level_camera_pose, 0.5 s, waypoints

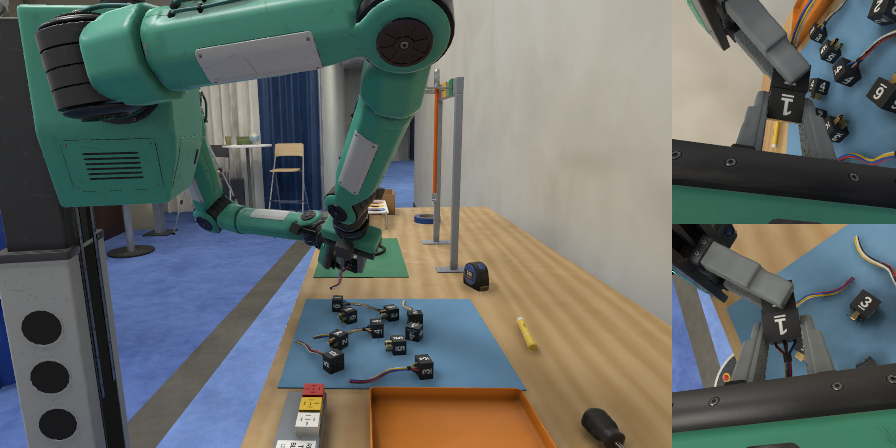R 28 286 930, 3 77 63, 90 25 -35, 29. L 39 290 961, 50 17 -85, -27 96 4, 27. Base. Camera 415, -1 21 98, 100 2 0
R507571482503577563590525465029 L510572490550517415473596504027 B500500500

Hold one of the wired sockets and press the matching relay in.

R507571482503578563590525464020 L510572491550517415473596504046
